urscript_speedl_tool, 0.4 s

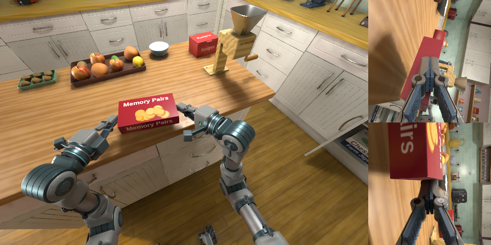R -10 370 342, -71 21 67, -5 -97 24, 0. L -230 367 283, 24 22 95, -7 -97 24, 0. Base. Head -15 53. Camera 940, 0 80 60, 100 0 0

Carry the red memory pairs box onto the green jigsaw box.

speedl(in_tool([0.000, 0.000, 0.000, 0.00, 0.00, 0.00]), a=5) # right
rq_move(255) # right
speedl(in_tool([0.000, 0.000, -0.001, 0.00, 0.00, 0.00]), a=5) # left
rq_move(255) # left
set_base([0.000, 0.000, 0.000])
set_head([0.00, 0.00])
